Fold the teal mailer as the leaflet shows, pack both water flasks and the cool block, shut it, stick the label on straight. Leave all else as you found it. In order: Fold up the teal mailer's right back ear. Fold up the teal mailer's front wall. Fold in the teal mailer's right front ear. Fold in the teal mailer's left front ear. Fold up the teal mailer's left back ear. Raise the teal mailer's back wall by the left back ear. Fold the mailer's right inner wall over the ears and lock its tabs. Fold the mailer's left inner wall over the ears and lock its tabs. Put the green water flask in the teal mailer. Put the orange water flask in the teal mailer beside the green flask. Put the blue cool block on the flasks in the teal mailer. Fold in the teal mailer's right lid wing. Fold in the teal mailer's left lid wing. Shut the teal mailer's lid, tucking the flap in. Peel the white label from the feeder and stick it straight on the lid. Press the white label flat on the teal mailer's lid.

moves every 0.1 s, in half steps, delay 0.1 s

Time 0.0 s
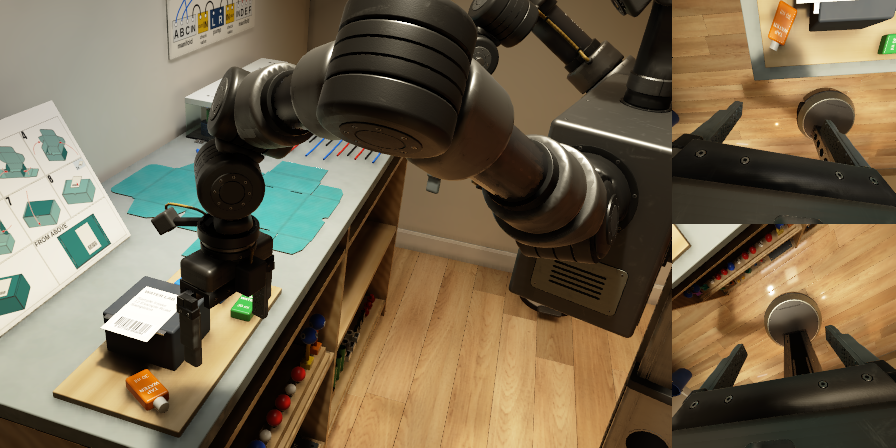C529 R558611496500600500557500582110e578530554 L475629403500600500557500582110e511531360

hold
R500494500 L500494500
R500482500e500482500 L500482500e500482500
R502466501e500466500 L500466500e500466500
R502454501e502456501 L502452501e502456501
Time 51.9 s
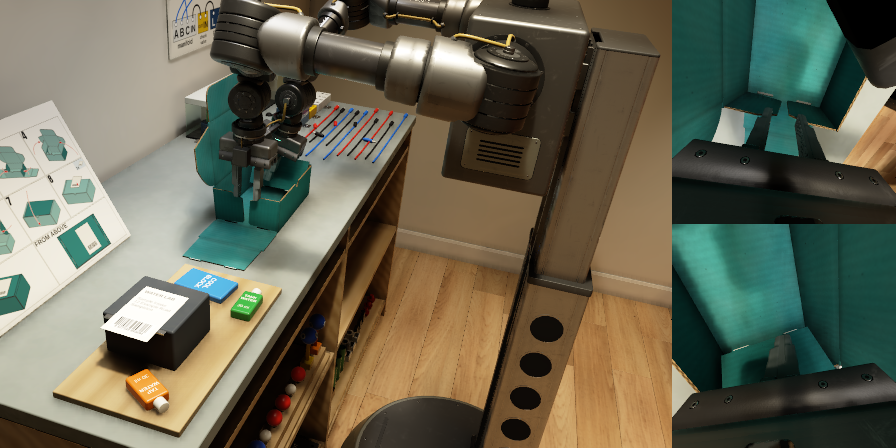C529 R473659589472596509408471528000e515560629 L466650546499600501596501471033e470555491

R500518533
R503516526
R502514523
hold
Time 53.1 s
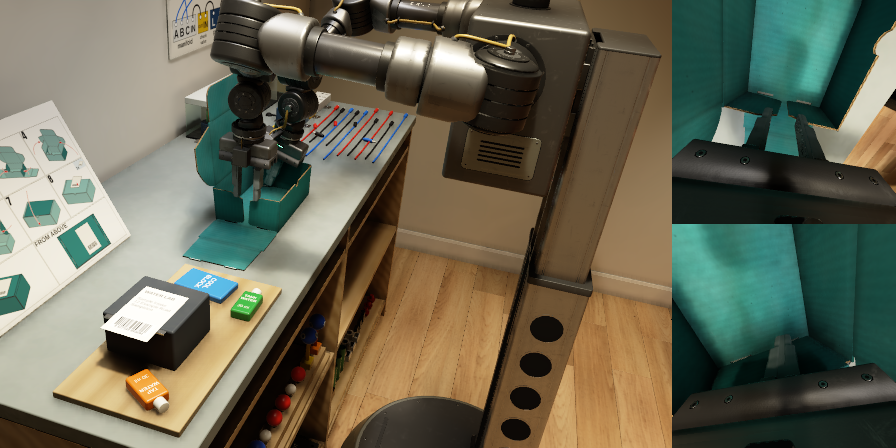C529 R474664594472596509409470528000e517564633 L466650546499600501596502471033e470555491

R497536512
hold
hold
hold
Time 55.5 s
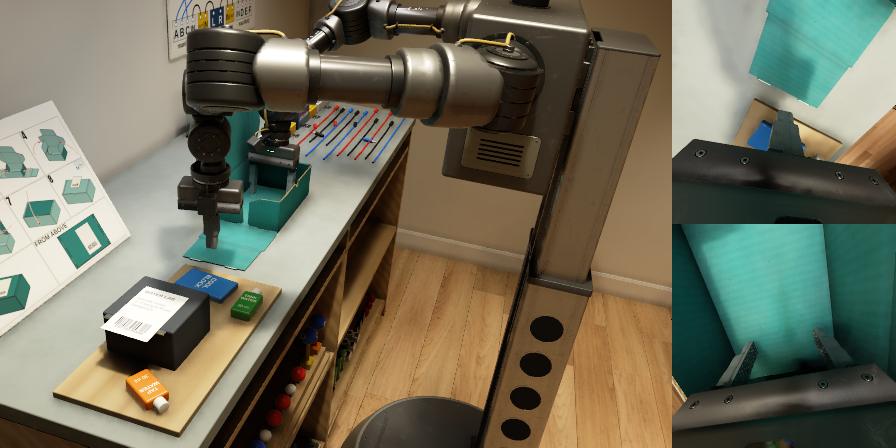C529 R476667583496599487404500529079e516569630 L454655501500600502600500497000e467557448

hold
L496538503
L496572503e497538516
R501530498 L497570501e497538516
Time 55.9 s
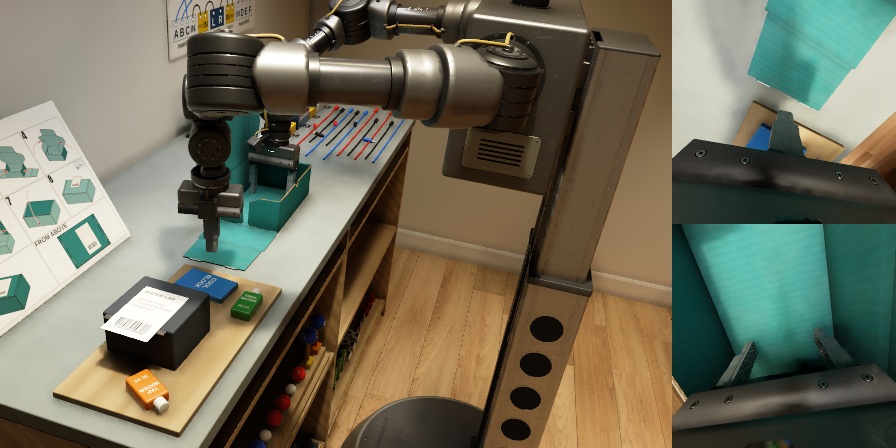C529 R476667583496599487404500529079e516569629 L454660501500600502600500497000e467559449

L496544500
L496526503
L498520504
L498512513
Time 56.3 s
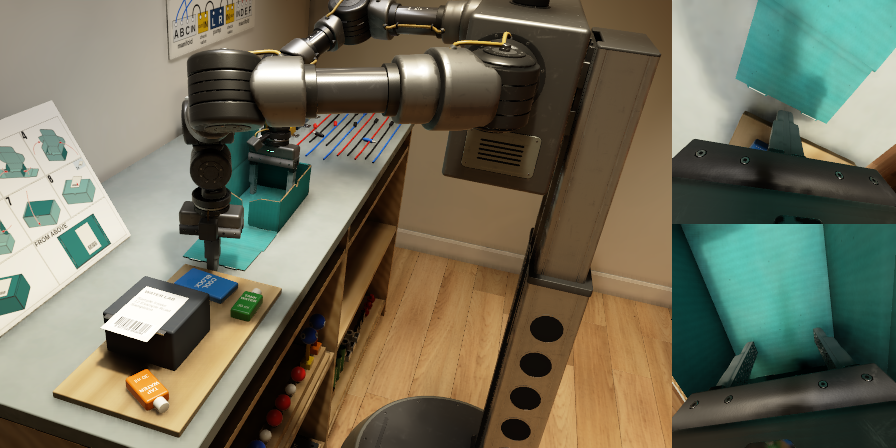C529 R476667583496599487404500529079e516569629 L454668501500600502600500497000e467565451

L501506521
L500506522
L499506511
L498500510
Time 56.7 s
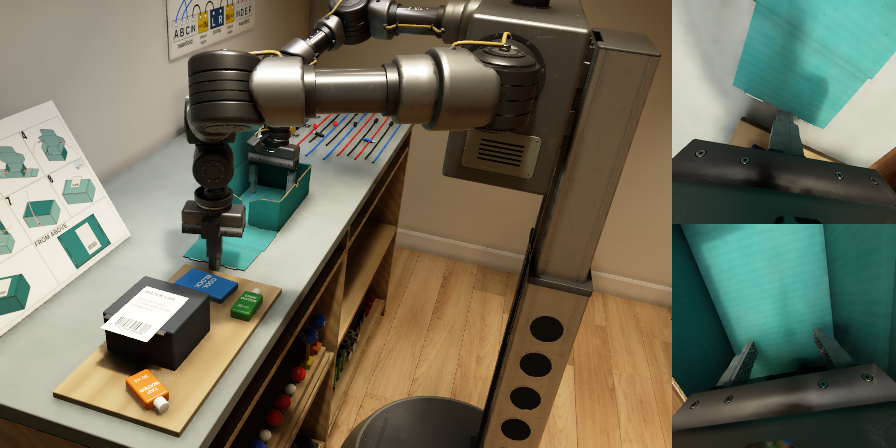C529 R476667583496599488404500529079e516569629 L455668503500600501600500497000e467566453

L498492510
L499478511
L499468515
L501464521
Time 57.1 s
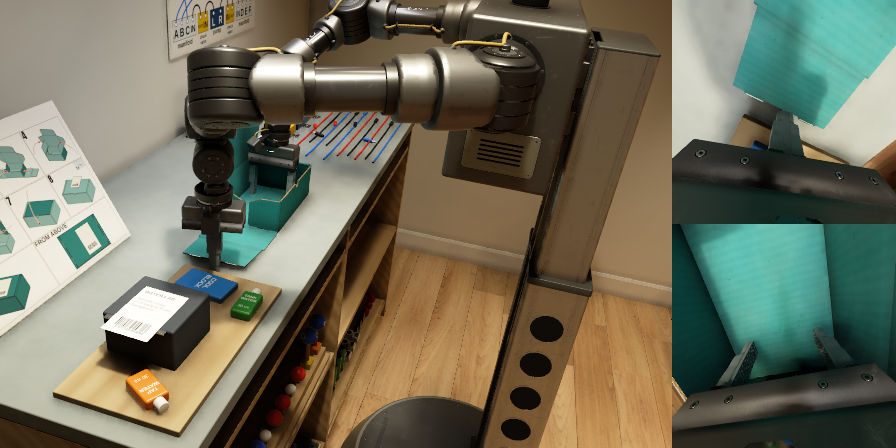C529 R476667583496599488404500529079e516569629 L455665503500600501600500497000e467565453

L503464526
L504470533504500497500
L507476541509500495500
L509478546519500493500
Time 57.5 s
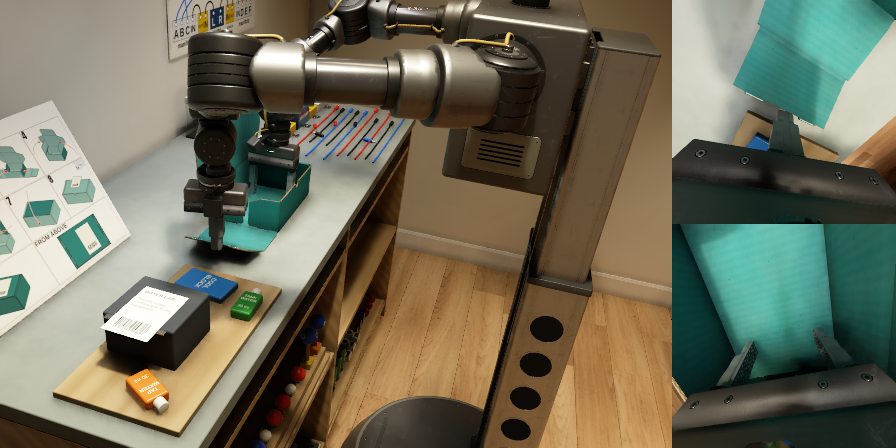C529 R476667583496599488404500529079e516569629 L456658506500600501600500497000e467560454

R501528498 L511482552529500490500
L510498549535500488500
L506512538536500489500e506526450
L501516525536500490500e514530442
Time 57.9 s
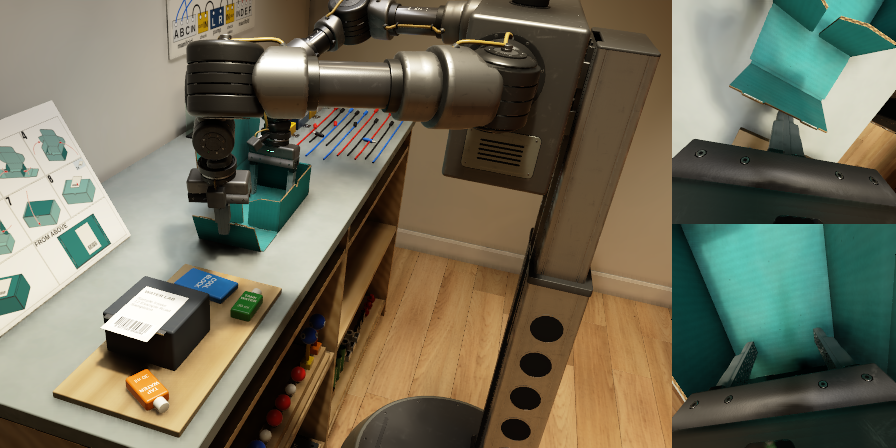C529 R476667583496599487404500529079e516569629 L458654515506598520600494497000e467561449

Re501512498 L501512516531500490500
L502492519521500492500
L502468528511500496500
L506454543501506503500
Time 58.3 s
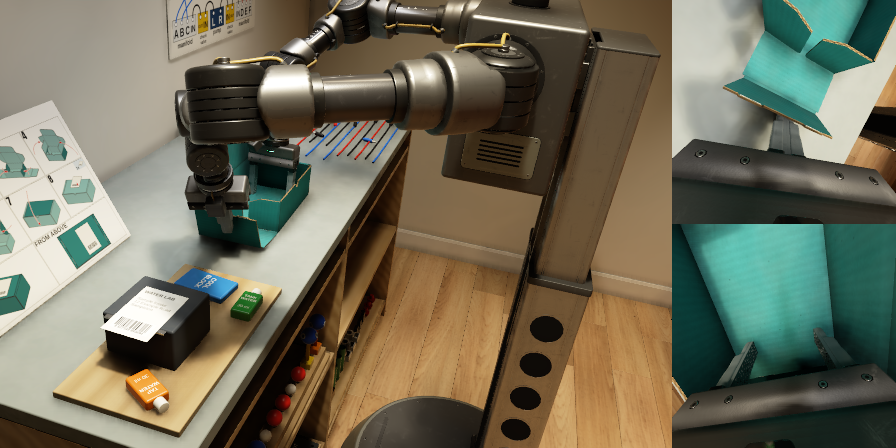C529 R476667583496599488404500529079e516568629 L460654519512592538599490495000e470565439

L510448558495510506500
L514454569491514509500
L515462576489518510500
L517476581487518509500
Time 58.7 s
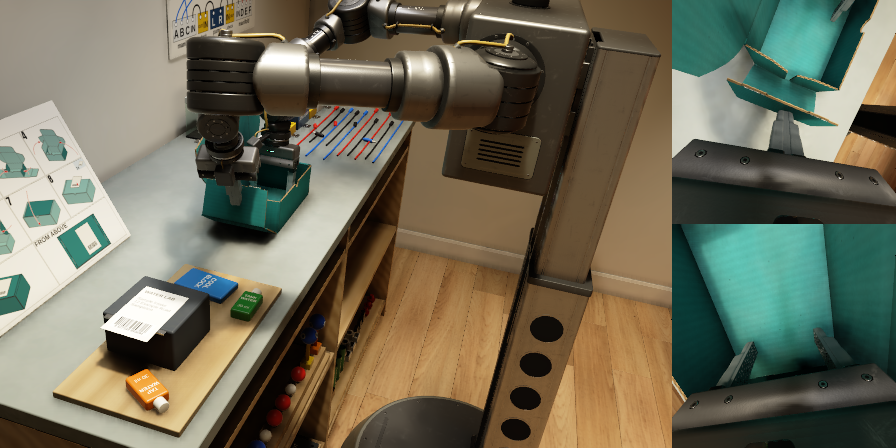C529 R476667583496599488404500529079e516568629 L463643530510594533599494487000e468559448

L518486584489518510500
L517500581489518508500e501480605
L513510575490516506500
L509518564486510507500
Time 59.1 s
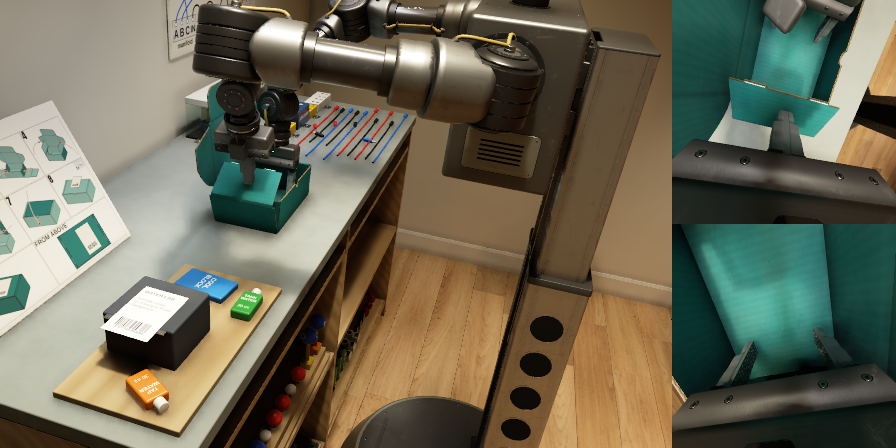C529 R476667583496599487404500529079e516568629 L467641547508597525597499474000e466553470

L506524554479504508500
L497530539476500509500
L491536529476500509500
L486540515482500516500
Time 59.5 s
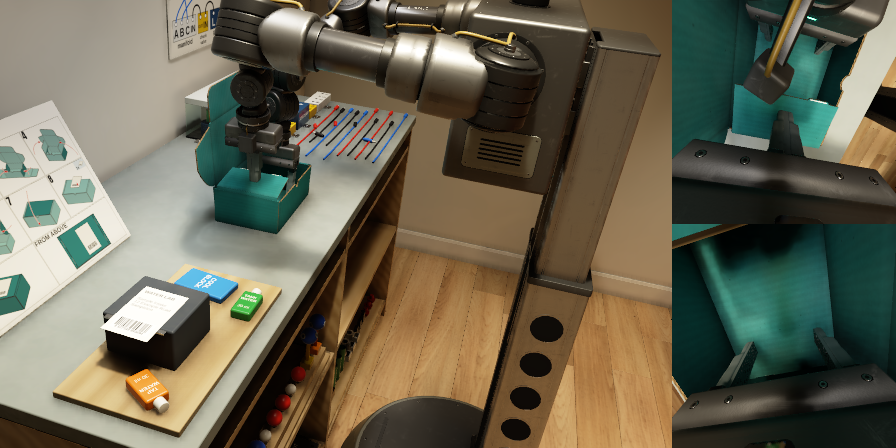C529 R476667583496599487404500529079e516568629 L469645557503599510596500471000e470553491

L483540507489498523500
L479540501499498526500
L479538499505500527500
L477538493509500528500
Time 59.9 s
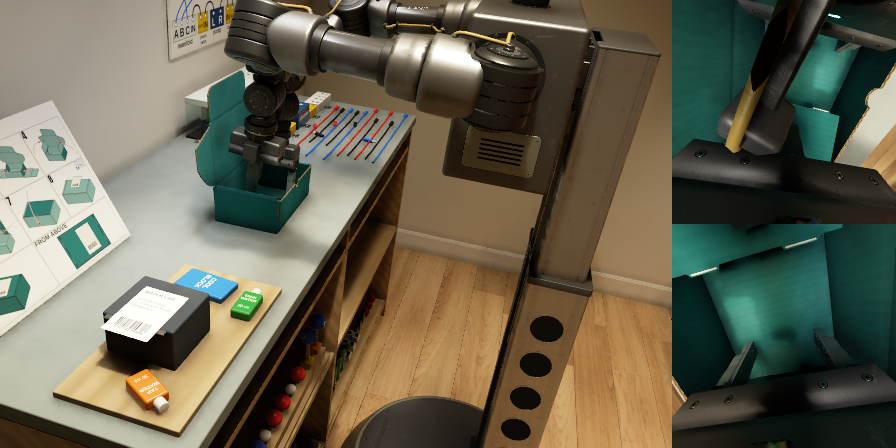C529 R476667583496599487404500529079e516568629 L467652558489599503595511472000e474556502

L477536487508500526500
L475532479505500518500e494512484
L473528472503500508500
L478522472
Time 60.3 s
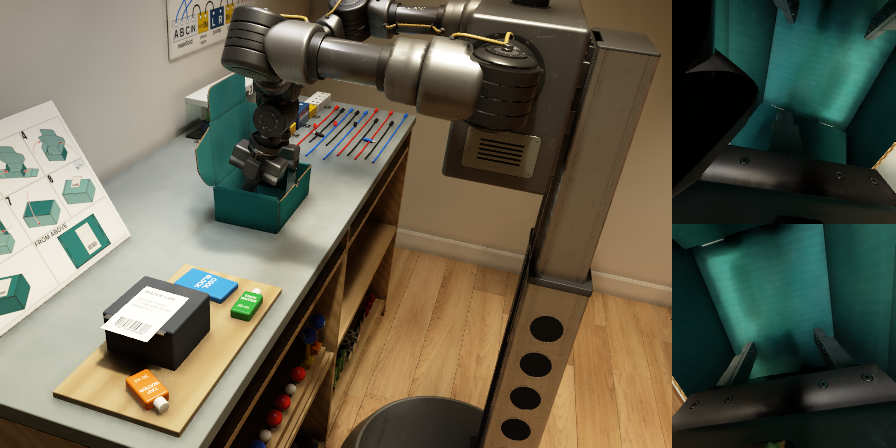C529 R476667583496599487404500529079e516568629 L463659555471595508591530473000e473560500

L481520471
L486518473
L488514479
L490510484
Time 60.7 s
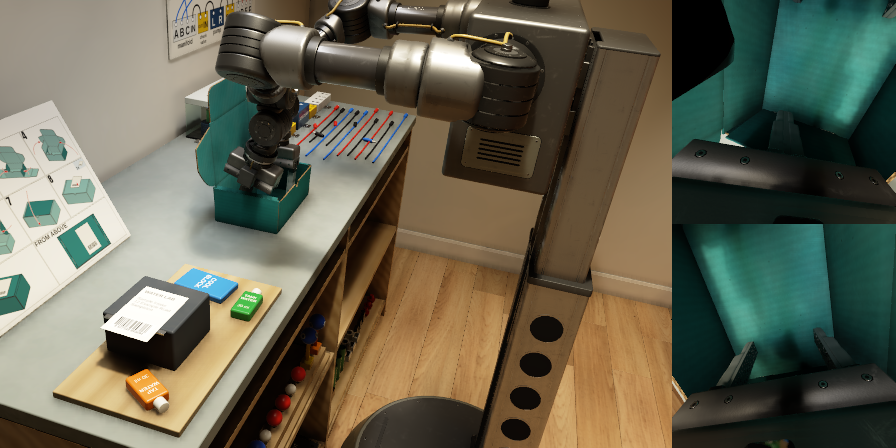C529 R476667583496599487404500529079e516568629 L461662551471595510591531473000e471561495

L491510487
L491516487
L493522488
L491526487
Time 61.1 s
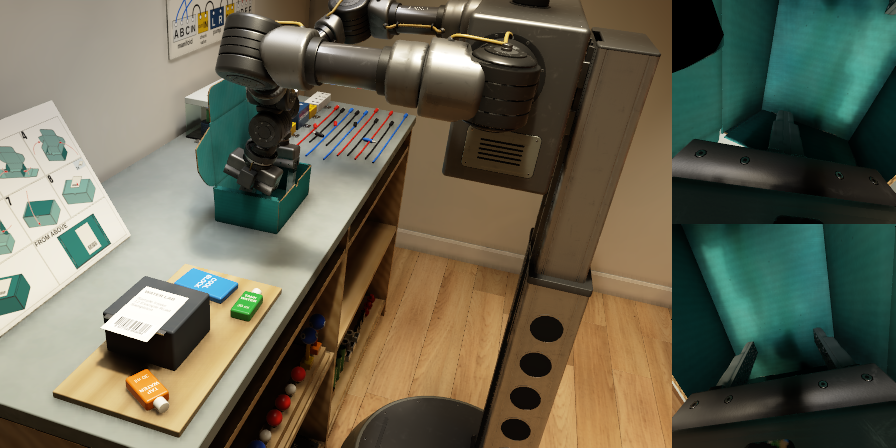C529 R476667583496599487404500529079e516568629 L461662551470595510591531473000e471562495

L491528487
L490528489
L490532489
L490534489
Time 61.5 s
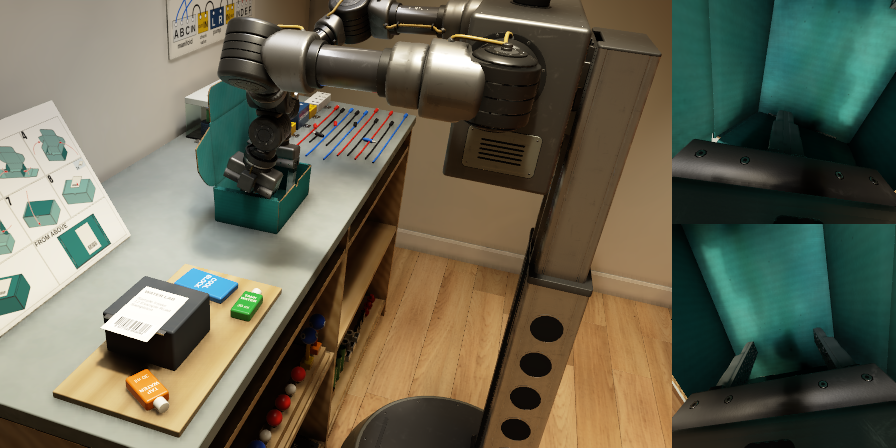C529 R476667583496599487404500529079e516568629 L461664551471595508592530473000e471564496

L490536489501500503500
L487534490
hold
hold
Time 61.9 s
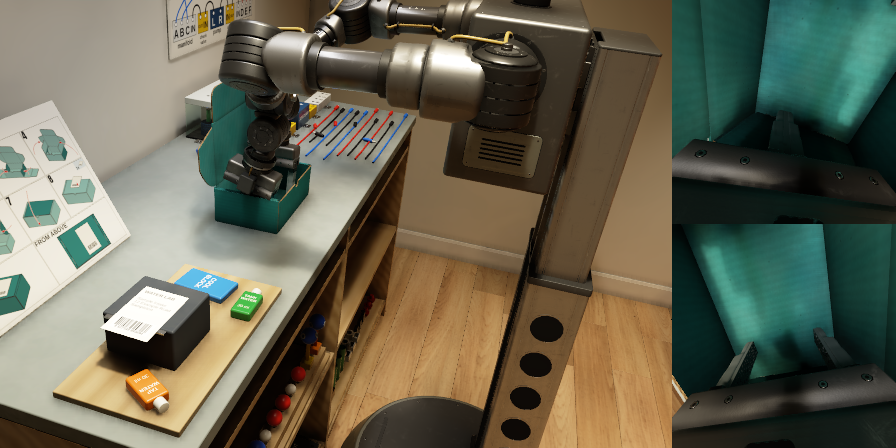C529 R476667583496599487404500529079e516568629 L461665551473596507592527472000e471565496

hold
L495508502
R501522498 L502482514504500506500e502480510
R500484500506500496500e502512501 L507446517501500494500e502454505
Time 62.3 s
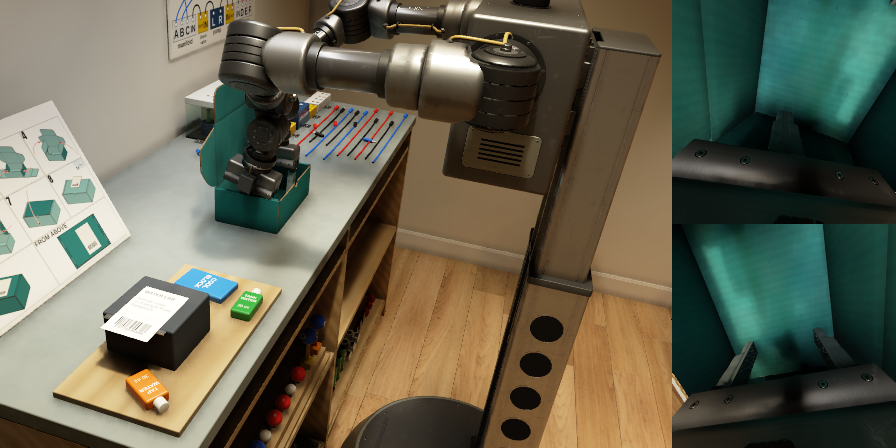C529 R476667583496599487404500529079e516568629 L461665551474596506592527472000e471565496

R500436500511500496500e492448485 L511418514495500478500e501438498
R500398500513500495500e486402478 L512408508492500470500e503436499
R503386504513498495486 L515412496491500467540
R506400520503498499500 L516434466492500474540
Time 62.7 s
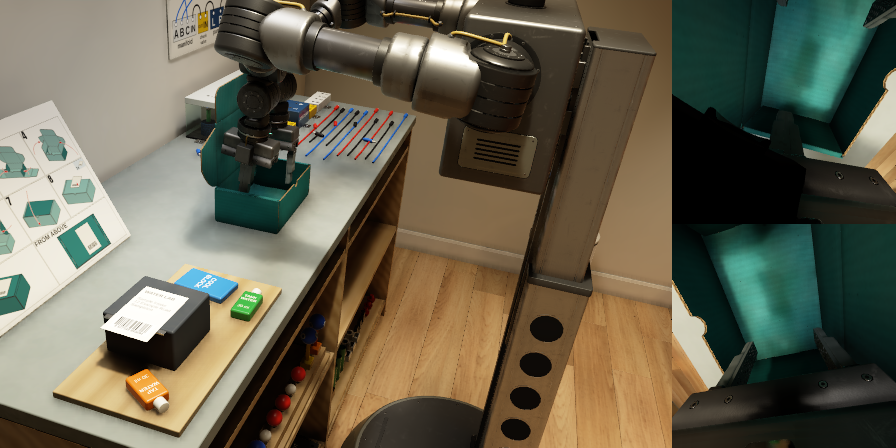C529 R475656583498600494404500529080e514558627 L463651553487599503595513472000e472554497

R505420551490500502500 L513460435496500485540
R506444580478500505500 L511484412497502492540
R508462595470500508500 L511498399499502497534
R510468600464500510500e594500620 L511502392
